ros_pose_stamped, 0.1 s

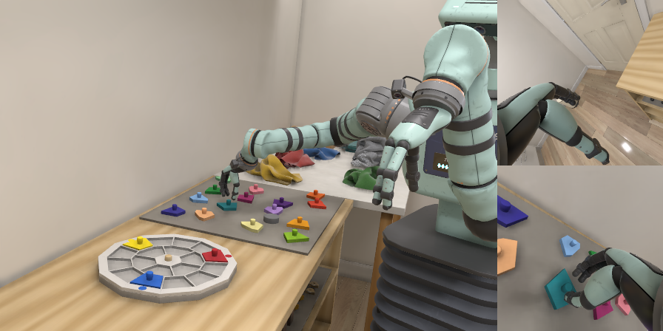R 113 -653 51, 0 0 -100, -20 -98 0, 26, tips 12 20 105, 20 59 106, 5 59 105. L 575 52 327, 0 0 -100, -100 0 0, 81, tips 13 10 103, 18 -89 104, 3 -89 105. Base. Camera 1188 305 504, -75 -62 -24, -65 75 8
right_pose: {position: {x: 0.1130, y: -0.6533, z: 0.0511}, orientation: {x: 0.995, y: -0.101, z: 0.000, w: 0.001}}
right_gripper: {position: 0.0256}
right_thumb: {thumb_x: 0.0122, thumb_y: 0.0205, thumb_z: 0.1045}
right_index: {index_x: 0.0202, index_y: 0.0589, index_z: 0.1056}
right_middle: {middle_x: 0.0051, middle_y: 0.0586, middle_z: 0.1049}
left_pose: {position: {x: 0.5748, y: 0.0524, z: 0.3268}, orientation: {x: -0.707, y: 0.707, z: 0.002, w: 0.000}}
left_gripper: {position: 0.0806}
left_thumb: {thumb_x: 0.0127, thumb_y: 0.0103, thumb_z: 0.1033}
left_index: {index_x: 0.0178, index_y: -0.0890, index_z: 0.1043}
left_middle: {middle_x: 0.0034, middle_y: -0.0895, middle_z: 0.1053}
base: {forward: 0.0000, left: 0.0000, turn_left: 0.000}

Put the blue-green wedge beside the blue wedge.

right_pose: {position: {x: 0.1126, y: -0.6536, z: 0.0453}, orientation: {x: 0.995, y: -0.101, z: -0.001, w: 0.001}}
right_gripper: {position: 0.0188}
right_thumb: {thumb_x: 0.0122, thumb_y: 0.0255, thumb_z: 0.1045}
right_index: {index_x: 0.0202, index_y: 0.0529, index_z: 0.1056}
right_middle: {middle_x: 0.0051, middle_y: 0.0545, middle_z: 0.1049}
left_pose: {position: {x: 0.5748, y: 0.0523, z: 0.3268}, orientation: {x: -0.707, y: 0.707, z: 0.002, w: 0.000}}
